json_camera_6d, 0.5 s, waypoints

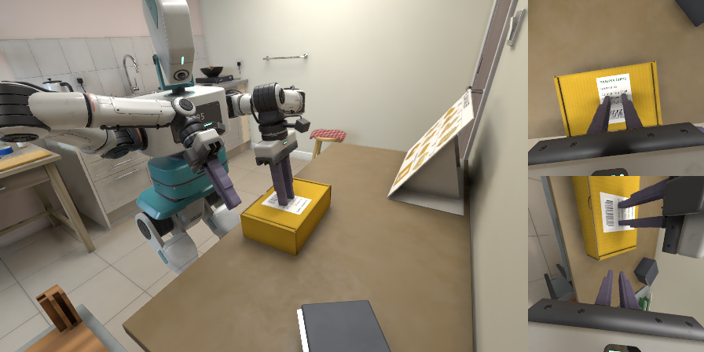R -73 62 603, 52 85 -12, 45 -39 -80, 14. L 59 57 679, 19 91 37, -53 41 -74, 26. Camera 451, -7 -89 -45
{"right": {"position": [-0.073, 0.062, 0.603], "rotation": [0.726, -0.360, 0.586, 0.452, -0.393, -0.801], "gripper": 0.014}, "left": {"position": [0.059, 0.057, 0.679], "rotation": [0.825, 0.054, -0.563, -0.531, 0.414, -0.739], "gripper": 0.026}}

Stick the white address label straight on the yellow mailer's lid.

{"right": {"position": [-0.072, 0.063, 0.602], "rotation": [0.727, -0.357, 0.586, 0.452, -0.394, -0.801], "gripper": 0.014}, "left": {"position": [0.040, 0.048, 0.688], "rotation": [0.825, 0.063, -0.561, -0.533, 0.416, -0.737], "gripper": 0.027}}
